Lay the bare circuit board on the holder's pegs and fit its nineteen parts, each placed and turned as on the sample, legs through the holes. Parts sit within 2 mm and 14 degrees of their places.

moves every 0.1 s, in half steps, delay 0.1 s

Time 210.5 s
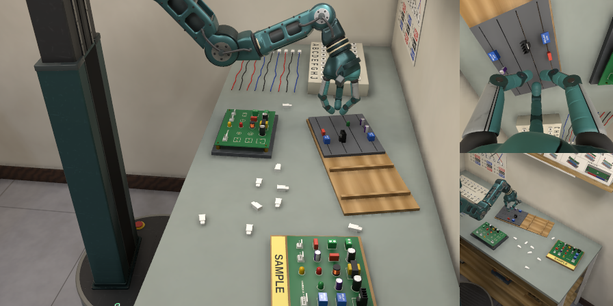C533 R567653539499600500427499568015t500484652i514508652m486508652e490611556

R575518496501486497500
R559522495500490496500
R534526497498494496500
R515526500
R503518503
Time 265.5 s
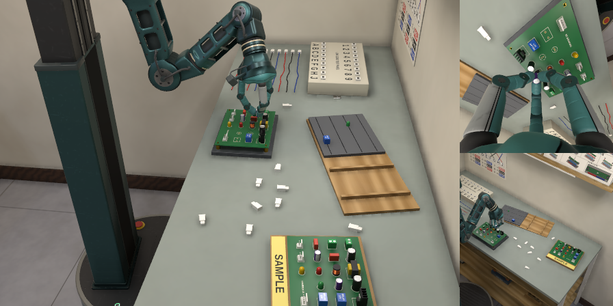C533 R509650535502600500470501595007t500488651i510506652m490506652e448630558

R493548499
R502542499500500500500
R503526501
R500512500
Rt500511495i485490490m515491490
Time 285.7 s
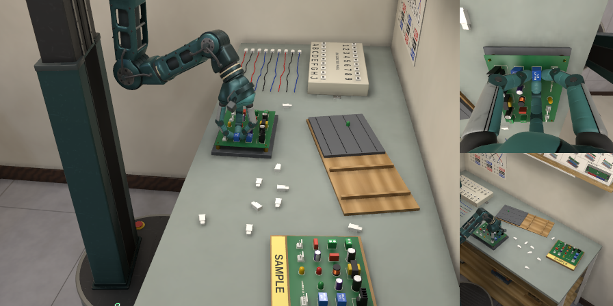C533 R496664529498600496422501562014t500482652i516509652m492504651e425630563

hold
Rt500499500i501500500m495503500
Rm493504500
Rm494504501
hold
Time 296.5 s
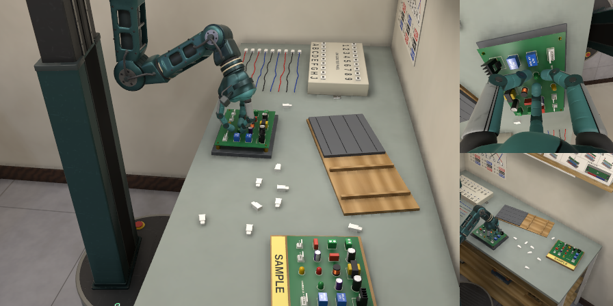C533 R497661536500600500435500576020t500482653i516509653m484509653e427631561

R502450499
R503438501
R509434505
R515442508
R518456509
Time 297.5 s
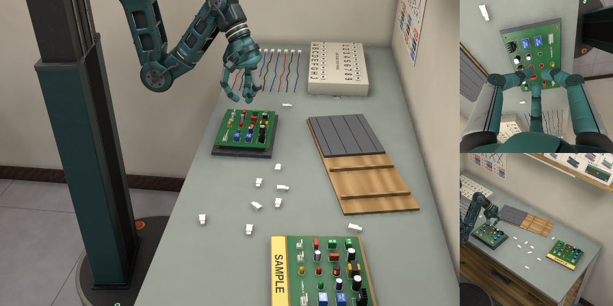C533 R501640538500600500435500576021t500481652i516509652m484509653e444631558

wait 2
Rt500497501i503502501m497502501
Rt500481505i517510505m484509504
Rt500459506i537521506m463521505
Rt500446500i549528500m451528500
Rt500454495i542524495m457525495
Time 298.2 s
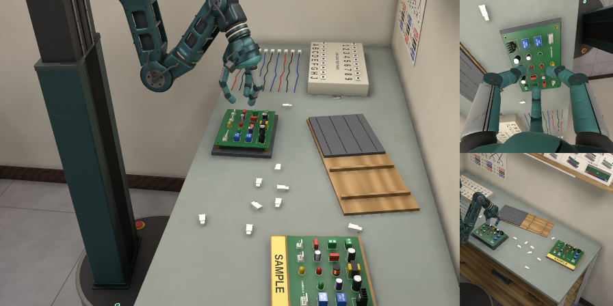C533 R501640538500600500435500576056t500463658i531518657m470517657e444631558

Rt500472494m474515494
hold
hold
hold
hold
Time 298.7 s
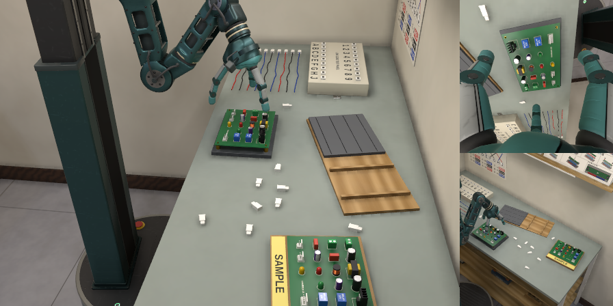C533 R501640538500600500435500576148t500416653i572542652m428542653e444631558

hold
hold
hold
hold
hold
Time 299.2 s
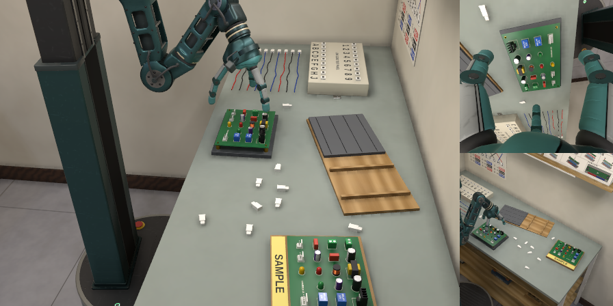C533 R501640538500600500435500576148t500415653i572542652m427542653e444631558

hold
hold
hold
hold
hold
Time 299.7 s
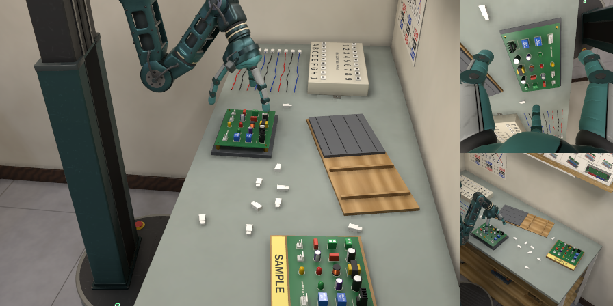C533 R501640538500600500435500576148t500415653i572542652m427542653e444631558

done
